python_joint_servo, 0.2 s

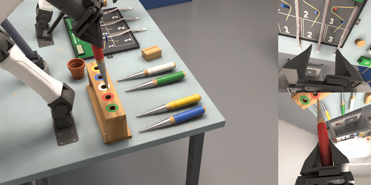R joints -17 -36 87 85 87 -2, 210 -340 1117, 69 -17 -71, 25 97 1, 27. L joints 0 25 72 82 89 1, 398 297 929, 0 -1 -100, -2 100 -1, 75. Camera 85 -1166 1650, 21 72 -66, 95 -31 -4
right.servo_j([-0.302, -0.631, 1.510, 1.480, 1.527, -0.027])
right.gripper.move(0.027)
left.servo_j([0.000, 0.432, 1.265, 1.440, 1.561, 0.025])
left.gripper.move(0.075)

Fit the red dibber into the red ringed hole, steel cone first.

right.servo_j([-0.313, -0.649, 1.519, 1.487, 1.524, -0.030])
right.gripper.move(0.016)
